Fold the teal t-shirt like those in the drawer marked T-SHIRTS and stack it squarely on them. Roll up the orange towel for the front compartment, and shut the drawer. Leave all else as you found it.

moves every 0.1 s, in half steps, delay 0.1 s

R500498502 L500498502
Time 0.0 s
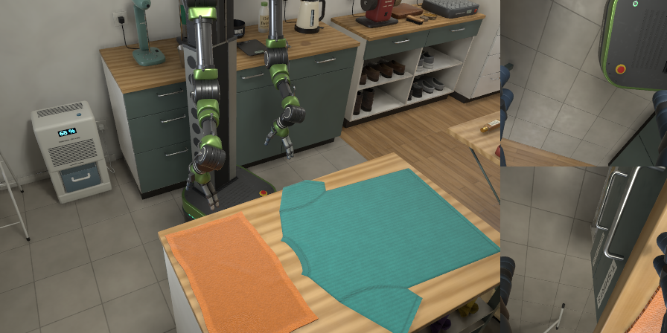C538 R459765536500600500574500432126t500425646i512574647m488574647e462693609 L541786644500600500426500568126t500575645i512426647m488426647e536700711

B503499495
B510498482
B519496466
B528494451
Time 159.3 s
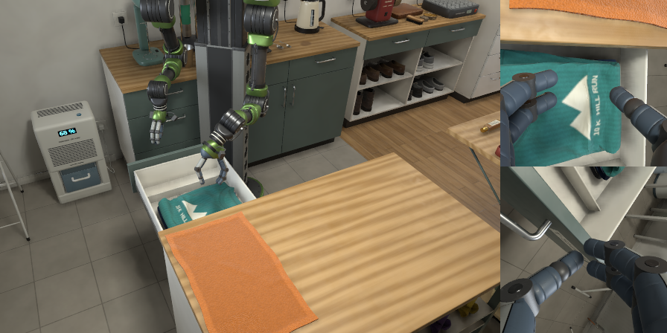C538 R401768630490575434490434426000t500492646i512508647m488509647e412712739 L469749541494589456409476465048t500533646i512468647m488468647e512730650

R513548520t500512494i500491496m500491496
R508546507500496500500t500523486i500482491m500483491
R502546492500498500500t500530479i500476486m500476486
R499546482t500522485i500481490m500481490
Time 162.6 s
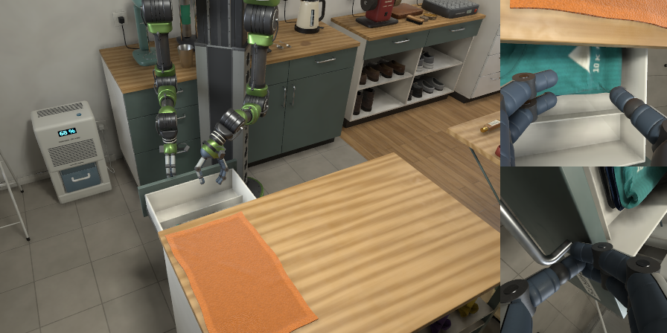C538 R423783586508572431508431428000t500493642i512497641m488504646e405729698 L469749541494589456409476465048t500533646i512468647m488468647e512730651

R533502418498490501500
R530500425498490501500
R525500434497490499500m500499500
R521500443
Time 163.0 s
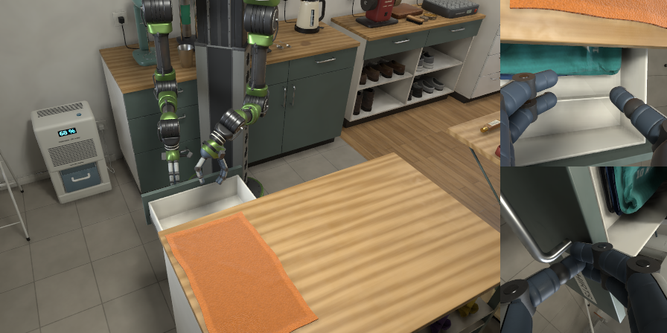C538 R428783574512572431513430429000t500493642i512497641m488504645e407730686 L469749541494589456409476465048t500533646i512468647m488468647e512730651

R517500452497496499500i500513505
R514500458
R512500464
R511500469
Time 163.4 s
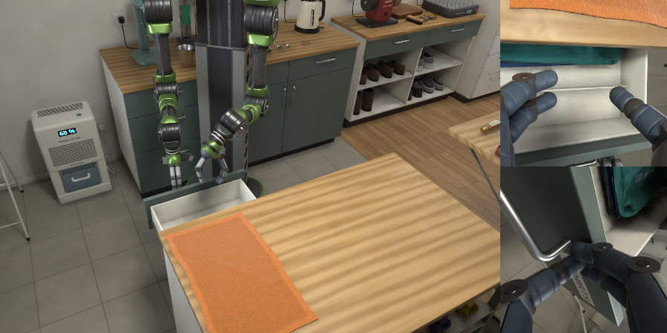C538 R431783568515571431514430431000t500493642i512497641m488503645e408730679 L469749541494589456409476465048t500533646i512468647m488468647e512730651

R505500477
hold
hold
hold
R497488499501504502500
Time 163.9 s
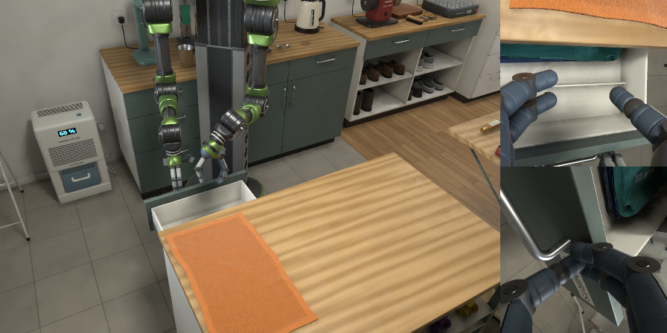C538 R431783566515571431514429431000t500493642i512497641m488503645e409730677 L469749541494589456409476465048t500533646i512468647m488468647e512730651

R491474509504508503500
R488464520505510502500
R487460526505510502500
R490472524t500506498i500501500m500496498
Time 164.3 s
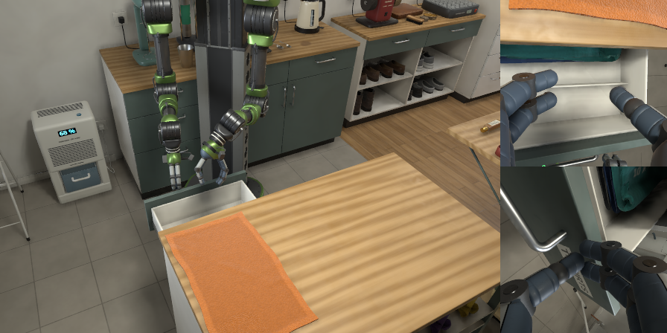C538 R430779568512572432512431429000t500492643i512507645m488504646e409730677 L469749541494589456409476465048t500533646i512468647m488468647e512730650

R494484515t500518491i500487494m500487494
Rt500493502i500502501m500501501
Rt500492504i500503503
Rt500492504i500503503
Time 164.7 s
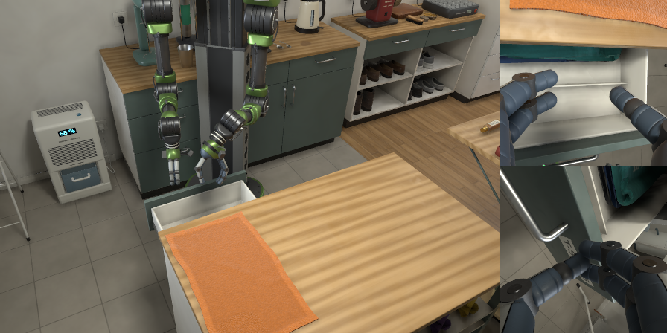C538 R429776570510573433511432428000t500494642i512506645m488502646e408730679 L469749541494589456409476465048t500533646i512468647m488468647e512730651

Rt500497502i500499501
R501496502t500500501 L501496502
R501486502t500502500e500488500 L501486502e499488498
R499472503t500503500i500498500e500474500 L501472502e499474498
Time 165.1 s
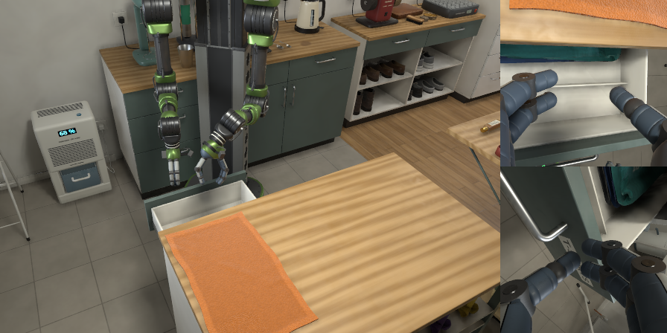C538 R429776570510573433511432428000t500488645i512507647m488504646e408730679 L469749541494589456409476465048t500533646i512468647m488468647e512730651

R499458503t500503500e500458500 L499456503e499458498
R499444503t500503500e500450500 L499444503e498450496
R501436502t500505497i500495497m500496498e501446497 L499434503e499446494
R501436502t500516490i500485492m500486493e501446497 L501436502e499446494
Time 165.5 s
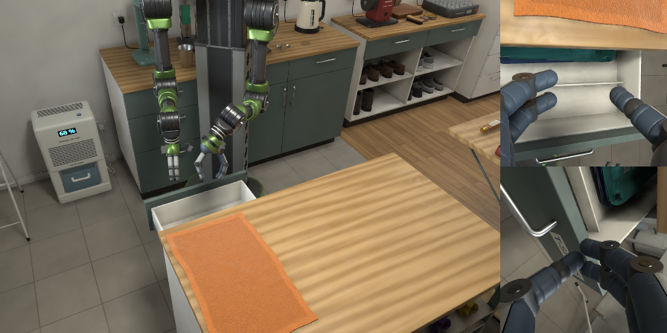C538 R429769570510573433511432428000t500492645i512505647m488504646e408724679 L469741541494589456409476465048t500533646i512468647m488468647e512724651

R501442502t500526483i500477487m500478488e501446497 L500440500e500446496
R501444502e500446500 L501446502e499446498
R501446502t500516491i500486493m500486493e500446500 L499446503e499446498
R499446503t500508496i500493496m500492496e500446500 L499446503e499446498
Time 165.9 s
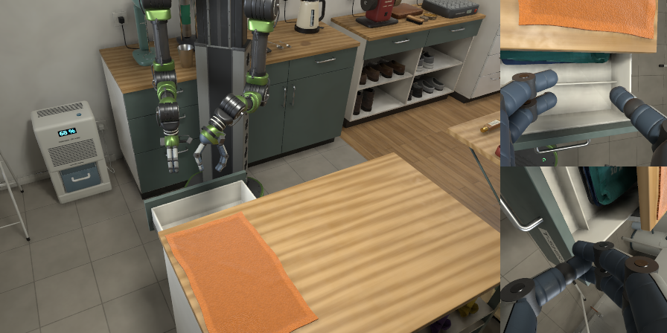C538 R429759570510573433511432428000t500499641i512499644m488499644e408715679 L469732541494589456409476465048t500533646i512468647m488468647e512715650

R499446503t500502499i500498499m500497499e500446500 L499444503e499446498
R498446501t500496502i500502501m500502501e499446498 L501446502e499446498
R500444500t500494502i500503501m500503501e501446497 L501446502e499446498
R500446500i500503501m500503501e501446497 L501446502e499446498
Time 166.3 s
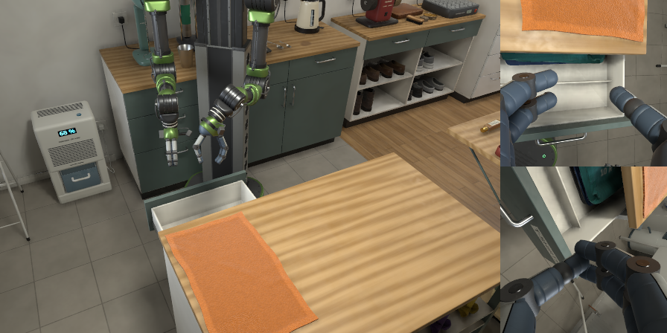C538 R429750570510573433511432428000t500496642i512501645m488501645e408706679 L469722541494589456409476465048t500533646i512468647m488468647e512706650

R501446502e500446500 L499446503e499446498
R501446502e500446500 L499446503e499446498
R499450503e500446500 L499450503e500446500
R499462503e500448500 L501462502e501448502
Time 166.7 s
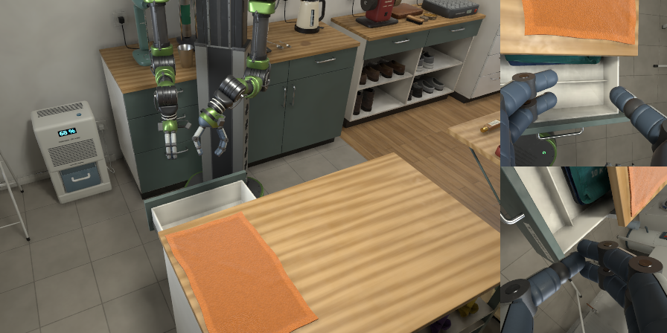C538 R429741570510573433511432428000t500492643i512503646m488503646e408697679 L469714541494589456409476465048t500533646i512468647m488468647e512697650

R499478503t500508496i500493497m500494497 L501476502
Rt500520488i500484491m500484491
R501496502t500525483i500479487m500479487
Rt500517490i500485492m500485492
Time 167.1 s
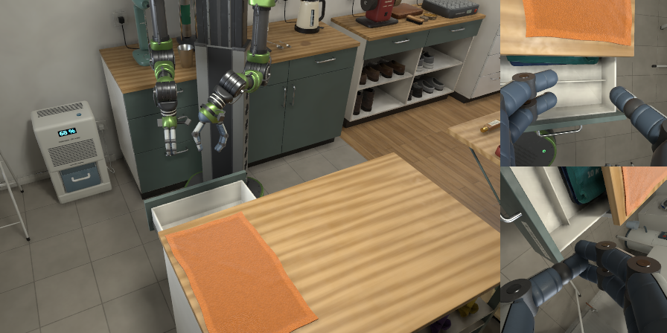C538 R429738570510573433511432428000t500497641i512500644m488500645e408691679 L469710541494589456409476465048t500533646i512468647m488468647e512691651

Rt500508496i500492496m500492496
Rt500502500i500497499m500497499
Rt500496502i500502501m500502501 L499498503
R498500508500502500500t500495502i500503501m500503501 L499502507501502497500
R492506523502506499500t500492503i500507502m500507502 L497512515499510489500
R486512537504510498500t500488503i500513502m500513502 L496522525498516483500t500501500i500499500
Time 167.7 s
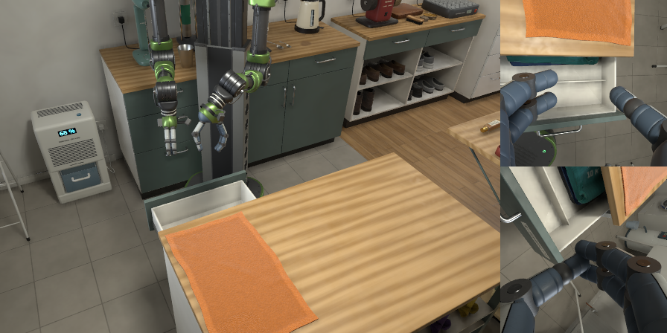C538 R429738570510573433511432428000t500496641i512502645m488501645e408691679 L469710541494589456409477465048t500533646i512468647m488468647e512691651

R483516548504512500500t500486503i500514502m500515502 L495528532495520478500
R482518551504512500500t500492502m500510501 L495528537496522477500m500499500
R484516550504512500500i500505500 L495528537496524475500i500499500
R483516548504512500500t500498501i500503500m500503500 L494528535496524477500t500501500i500499500
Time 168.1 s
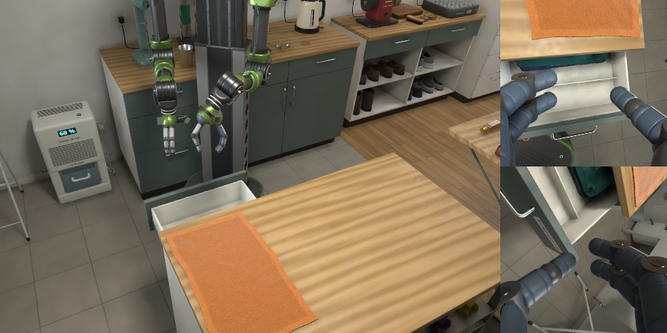C538 R426740577506575434506434426014t500483645i512515647m488515647e407691685 L468714545499589455404486475049t500534646i512468647m488468647e513691654

R483514548504512500500 L496528534496524477500
R484512545504512500500t500497500i500503500m500503499 L496528534496526477500i500499500m500499500
R485512547506512499500t500498500 L496526534496526477500
R485510544504512498500t500497500i500504500m500504500 L497526536495526478500t500501500i500499500m500499500
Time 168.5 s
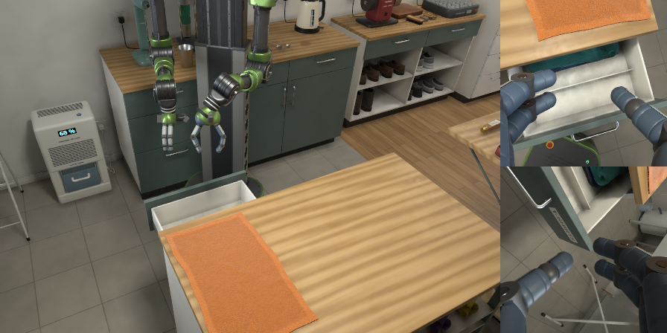C538 R423743584502576436501436424019t500481645i512518647m488517647e406691692 L468719551505588452401499489051t500535646i512467647m488467647e514691657

R485510544504512500500m500503500 L497526536497526479500i500499500
R485510543504512500500t500497500i500503500m500503500 L497524536496526480500t500501500m500499500
R486508542504512500500 L497524536497528479500i500499500
R487508539504510500500t500496500i500504500m500504500 L499524535497528479500t500501500i500499500m500499500
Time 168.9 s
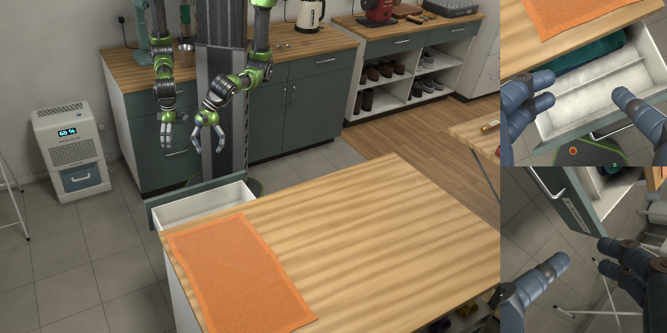C538 R421745592498578438495438422026t500478645i512521647m488521647e405690697 L467724556508586449401512504052t500535646i512466646m488466647e515691661

R487508539504510500500 L499522535496528480500m500499500
R489508538503510501500t500496500i500504500m500504500 L499522535496528480500t500501500i500499500m500499500
R491506537503510501500m500503500 L500522537496528480500i500499500m500499500
R490506535503510501500t500496500i500504500m500504500 L497520536497528481500t500501500i500498500m500499500
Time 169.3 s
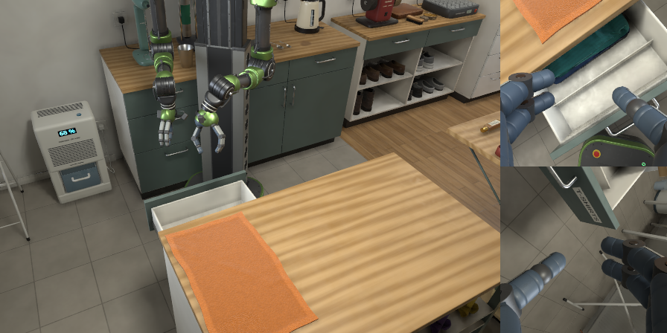C538 R418746598494580440490440421034t500474645i512525647m488525647e404689702 L467728562510583446405524519053t500536646i512465646m488465647e517691664

R490504533504510500500 L500520537498528480500t500501500i500499500m500499500
R489506531504510500500t500496500i500504500m500504500 L500520537498528480500t500501500i500499500m500499500
R490504528503510501500 L500520537498530480500t500501500i500499500m500499500
R491506525503510501500t500496500i500504500m500504500 L500520537497530481500t500501500m500499500
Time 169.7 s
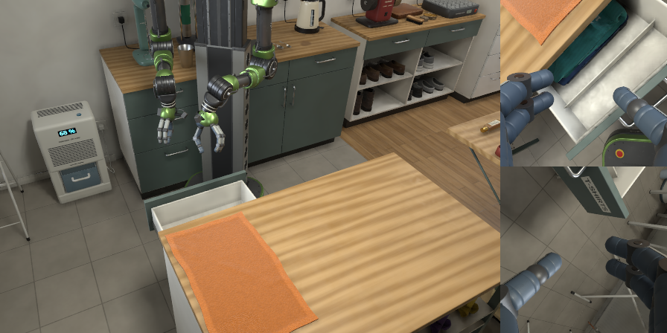C538 R417747603491581442486441420041t500470645i512529647m488529647e403688706 L467731568511581443413535534055t500537646i512464646m488465646e520691667

R491506525503508501500 L500520537498530483500m500499500
R493506524502508499500t500497500i500503500m500503500 L500520537498530483500t500501500i500499500m500499500
R494504522502508499500 L500520537499530482500m500499500
R495504521503508501500t500498500i500502500m500502500 L500520538499530482500t500501500i500499500m500499500
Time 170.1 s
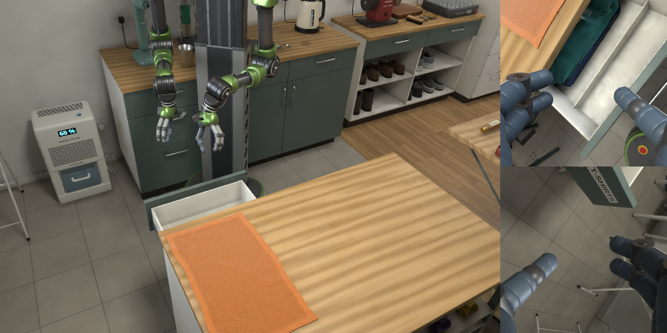C538 R415749607487582444482442420049t500466645i512532647m488532647e402688709 L466735573509579440424545548057t500538646i512464646m488464646e522690670

R497504520503506501500m500502500 L500520538499532482500t500501500i500499500m500499500
R500504521503504501500t500498500i500502500m500502500 L502518538499532482500t500501500m500498500
R502504520503504501500 L502518538500532484500t500501500i500499500
R503504519t500498500i500502500m500502500 L503518539500532484500t500501500i500498500
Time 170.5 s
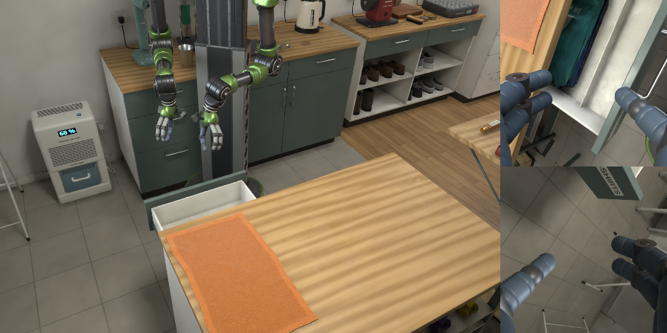C538 R414749611485583446479444420052t500465645i512534647m488534647e402687711 L466738579506578438439552560058t500538646i512463646m488463646e525689673

R505504518 L503518539500532484500t500501500
R507504517500502500500t500498500i500502500m500502500 L506518540500532484500t500501500m500499500
R509504516 L503518539500532484500
R510504515t500498500i500502500m500502500 L505518538501530486500t500501500
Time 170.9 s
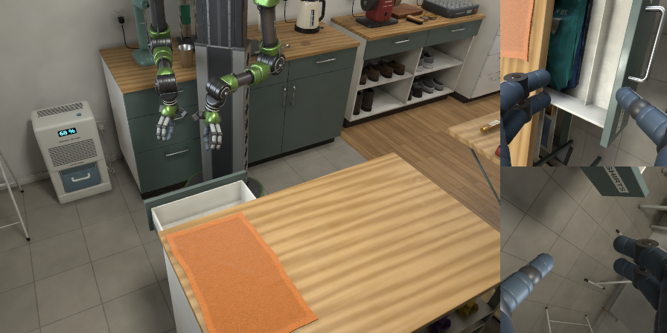C538 R415750613484583446478444420056t500463645i512536647m488536647e401686713 L467741586502578437457557570060t500539645i512461646m488462646e528689675

R512502514 L506518540501532486500
R514502513t500498500i500502500m500502500 L508518539501532486500t500501500i500499500m500499500
R516502512500498500500t500499500 L509518541501532486500t500501500
R517502511t500498500i500502500m500502500 L509518541503532485500t500501500
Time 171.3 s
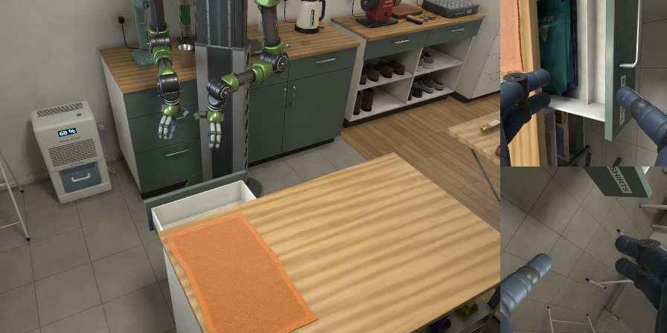C538 R417751616484583446477444420059t500461645i512537647m488537647e399686714 L467744592497578438475560576062t500540645i512461646m488461646e532688677

R517500511498496501500t500499500 L509518541503532485500t500501500i500499500m500499500
R518500508497496499500t500498500i500502500m500502500 L509516541503532485500t500501500
R518500508497496499500t500499500 L511518542503532485500i500499500m500499500
R520500507499496498500t500498500i500502500m500502500 L513518541504532486500t500501500i500499500m500498500
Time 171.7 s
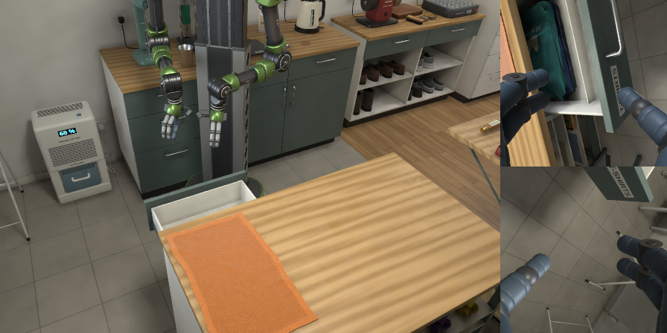C538 R420751617485582446479443420062t500460645i512539647m488539647e397685715 L469748599492579440495560580063t500541645i512460646m488461646e535687679

R520500507499496498500 L514516542504534486500
R518500504497496499500 L513514536505530488500m500499500
R513500502 L509508525
L504504511
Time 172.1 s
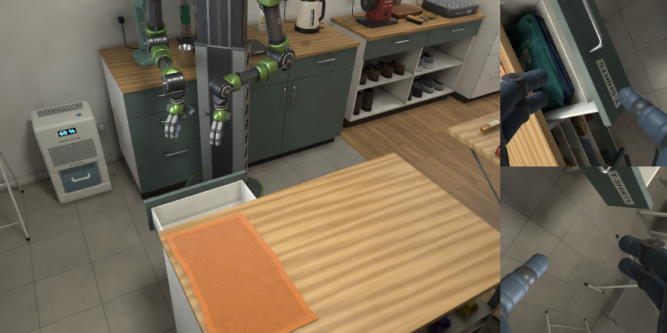C538 R423751618486582445480443420065t500458645i512540647m488540647e395685715 L471750606487581443515558580065t500542645i512460646m488459646e539685680

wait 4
L500500500
hold
hold
L500500500 B501499501
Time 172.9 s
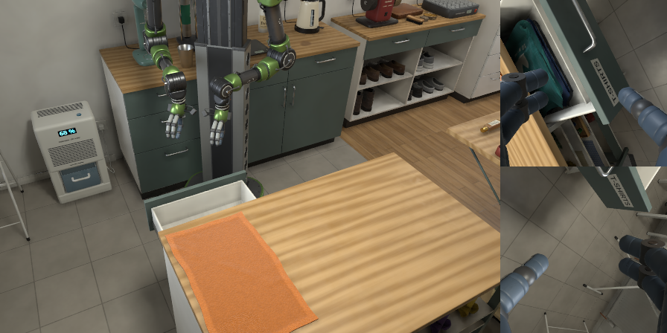C538 R424751618487582444481442421066t500458645i512540647m488541647e394685715 L471751607487582445518557580065t500542645i512460646m488459646e539685681

B506497505
B514494513
R498500496 B522490521
B530487528
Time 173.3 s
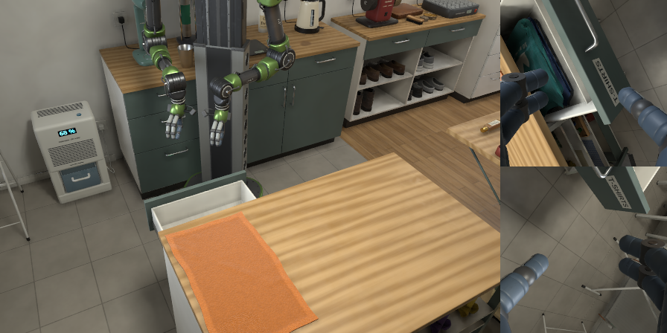C538 R424751616488581443482442421066t500458645i512540647m488541647e392685711 L471751606487582444517557580065t500542645i512460646m488459646e538685680

B538484535
B545481541
B550479547
B555478552
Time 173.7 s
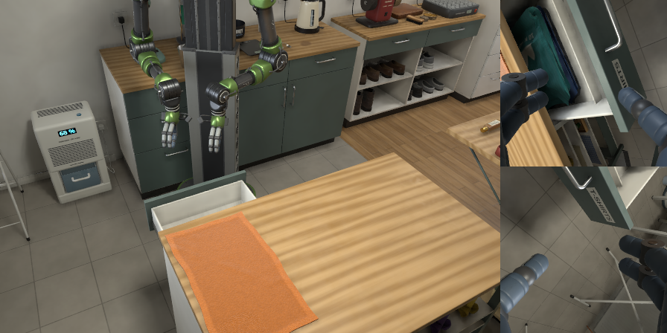C538 R421751598493582443490442419066t500458645i512540647m488541647e381685690 L470751592493582443509557582065t500542645i512460646m488459646e528685673

B559476556
B563475558
R501502498 B565474560
B566474561
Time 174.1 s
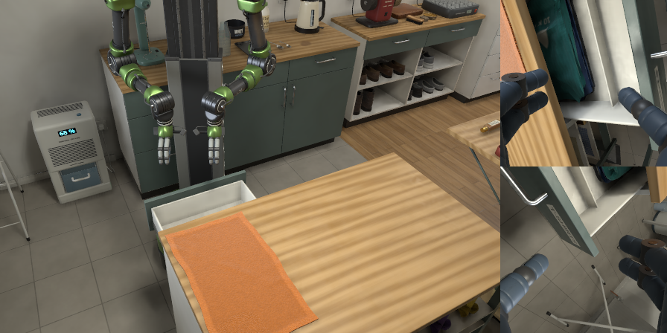C538 R422751570503582442504442419066t500458645i512540647m488541647e367685654 L470751572503582443495557582065t500542645i512460646m488459646e516685661

B565474561
B564474560
B562475558
B559476555
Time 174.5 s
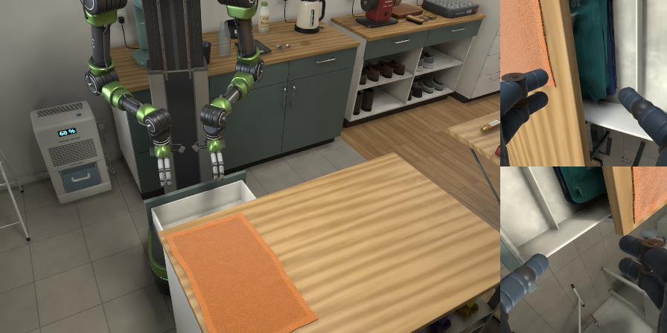C538 R428751538513582444518442420066t500458645i512540647m488541647e359685611 L475751549513582445481557580065t500542645i512460646m488459646e503685646

B554478551
B549480546
B543482540
B536485534
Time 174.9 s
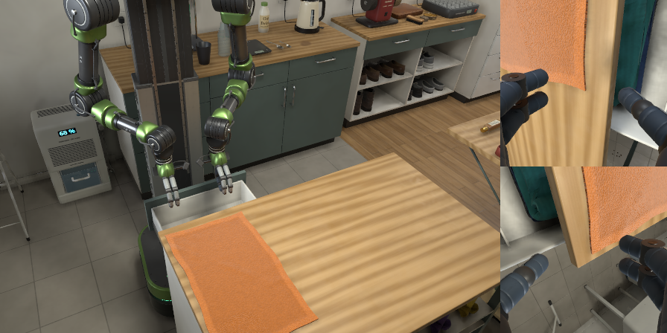C538 R438752512522582447530443424066t500458645i512540647m488541647e358685574 L483751531521582447469557576065t500542645i512460646m488459646e496685631

B528488527
B520491519
B512494512
B505498505
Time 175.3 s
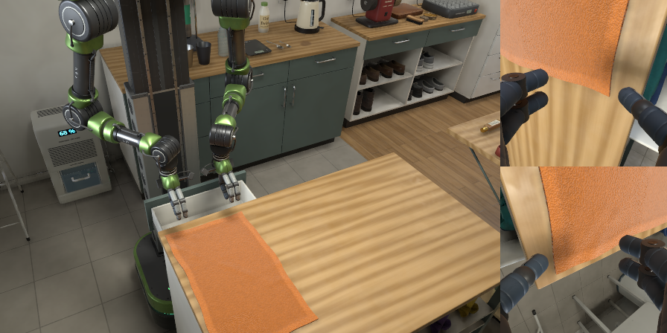C538 R445752499526582449537443427066t500458645i512540647m488541647e360685554 L488751521526582449462557573065t500542645i512460646m488459646e492685622

hold
hold
hold
hold
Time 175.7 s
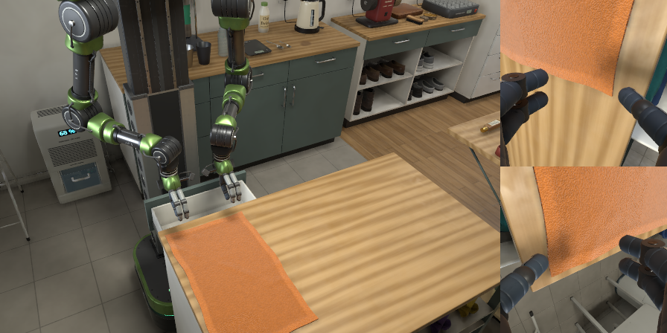C538 R445751499527582449537442427066t500458645i512540647m488541647e360685552 L489751521526582449462557573065t500542645i512460646m488459646e492685622

hold
E503502
E520509
E543520
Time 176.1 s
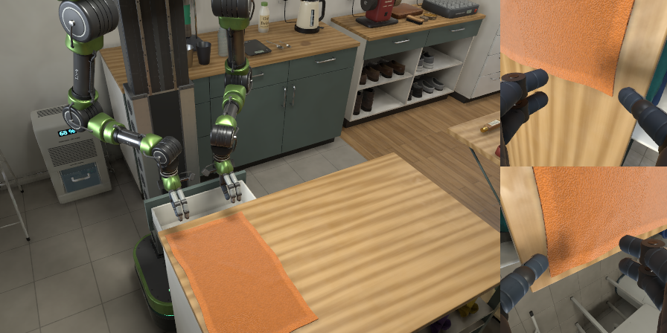C538 R446751498527582449537442427066t500458645i512540647m488541647e361685552 L489751521526582449462557573065t500542645i512460646m488459646e492685621

E560528
E555526
hold
hold
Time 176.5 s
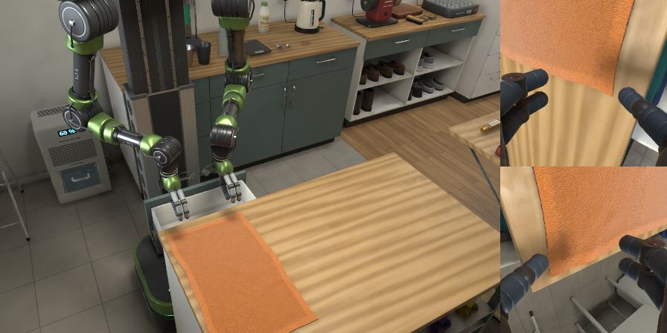C538 R446751499527582449537442427066t500458645i512540647m488541647e361685552 L489751521526582449462557573065t500542645i512460646m488459646e492685621

hold
hold
hold
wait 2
R495520504t500499500i500502500m500502500 L496520503t500502500i500497500m500498500
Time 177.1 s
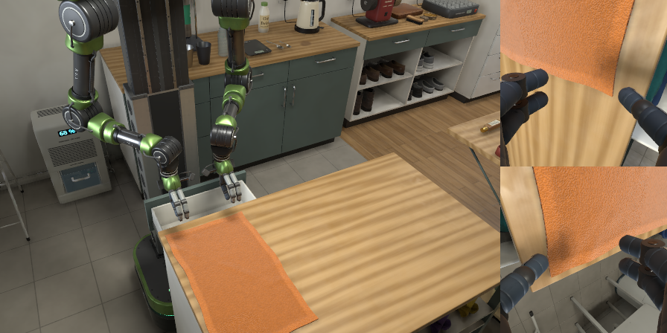C538 R446751499527582449537442427066t500458645i512540647m488541647e361685552 L489751521526582449462557573065t500542645i512460646m488459646e492685621

R490540506502500501500t500497500i500503500m500503500 L493540505502500501500t500504500i500496500m500496500
R486554511504500502500 L490556506
R486556511504500502500t500497500i500503500m500503500 L489558508504502502500t500504500i500496500m500497500
R486554509504500502500t500498500 L489556508504502502500t500503500m500497500
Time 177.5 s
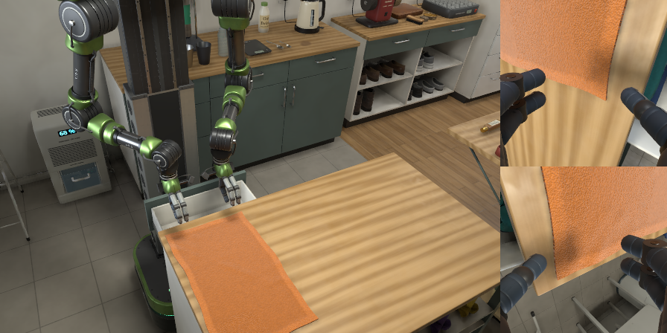C538 R444756499526582449538443427070t500456645i512543647m488543647e360685552 L488756522526582450461557573071t500545645i512457646m488456646e493685621

R486552509504502502500t500497500i500503500m500503500 L490552506504502502500t500504500i500496500m500496500
R490546506504502502500 L491548504
R492542507504502502500t500497500i500504500m500503500 L493544505504502502500t500503500i500496500m500496500
R495536506504500502500 L494538504t500503500
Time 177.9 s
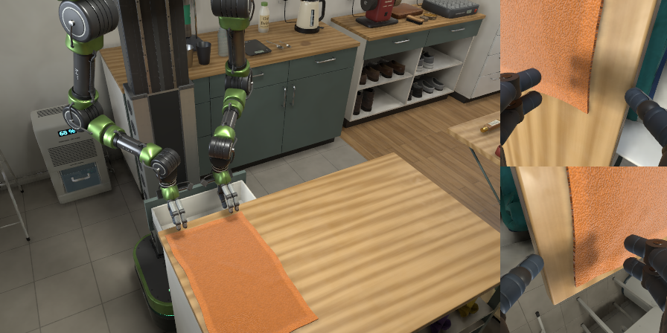C538 R442765501525583451538445426075t500453645i512545647m488545647e361685552 L486765523525584451462555574078t500548645i512453646m488453646e493686619

R495532504504500502500m500502500 L496532503504502502500
R496528503 L497528501t500501500
R497526501 L499526502
R500524500 L500524500
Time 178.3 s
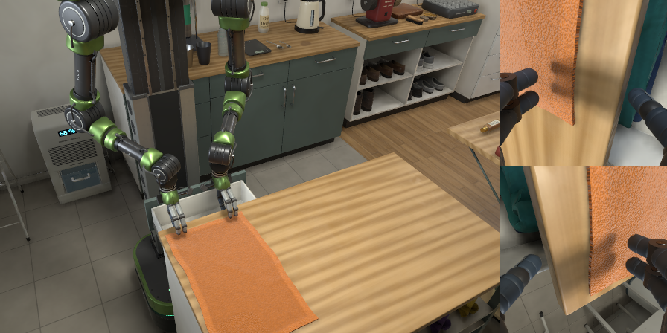C538 R441771501524585452538447424079t500451645i512548647m488547647e362686552 L485771523524585452462553576083t500551646i512451646m488450646e493687617

R500520500 L500520500
R500518500 L500518500
R500516500 L500516500
R500512500 L500512500
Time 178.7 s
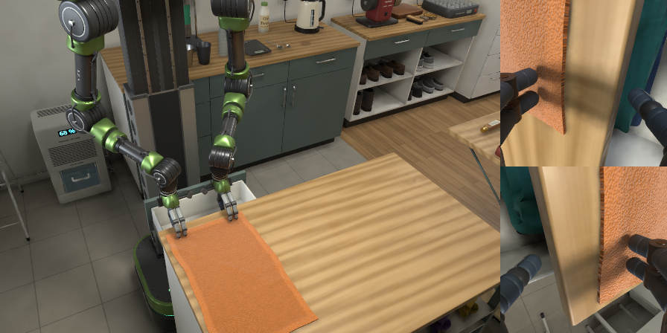C538 R441775501524585453538447424079t500451645i512548647m488548647e364686551 L485775523524585453462553576083t500551646i512451646m488450646e492687615

R499510502 L500508500
hold
hold
Ri500499500 L500502500
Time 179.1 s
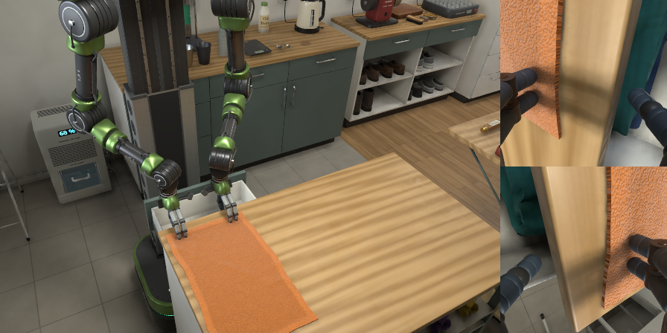C538 R441776501524584452538447424080t500451645i512549647m488549647e364687551 L485777523524585452462553576084t500551646i512450646m488450646e492687615

Li500500501
Ri500498499
Ri500497499 Lm500501501
Ri500497500m500498500 Li500502500
L500502500
R500504500 L500504500
R499504502t500503500i500496500m500497500 L499504502t500497500m500502500
R498502504t500510499i500492500m500493500 L498502504t500487500i500510500m500509500
Rt500502500i500497500m500497500 Lt500496500i500505500m500504500
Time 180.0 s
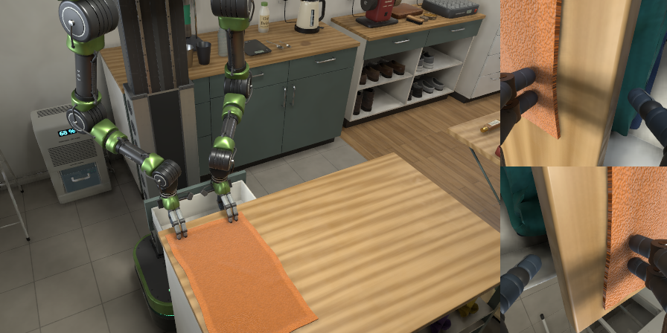C538 R441777501524584452538446425080t500452645i512549646m488549646e364687551 L485777523524584452462554575085t500551646i512449646m488449647e492687615

R497500505t500512499i500488500m500488500 L499500506i500505500m500505500
R495500506t500500501i500496500m500496500 L498500508t500502500i500506500m500505500
R494500508t500503500m500497500 L497498510
R494500508t500509499i500490500m500491500 L496498507t500497500m500505500
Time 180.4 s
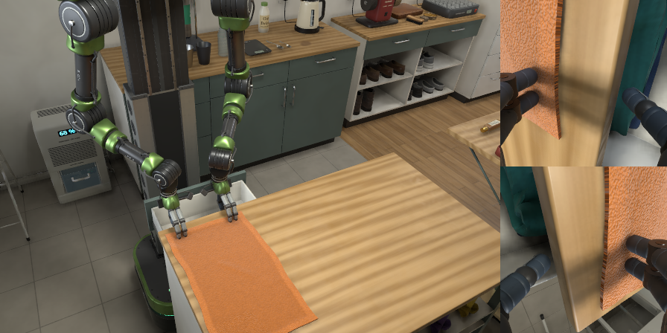C538 R441776502524584452538446425068t500461645i512546646m488546646e363686551 L485777523524584452462554575078t500546646i512451646m488451647e493687615

R496498507t500499500i500496501m500496501 L496498507i500506500m500505500
R497498505t500499500i500494500m500494500 L496498507t500496500i500506500m500505500
R496500507i500495500m500495500 L496498507t500497500m500505500
R496498507t500501500i500495500 L498498508t500496500i500506500m500505500
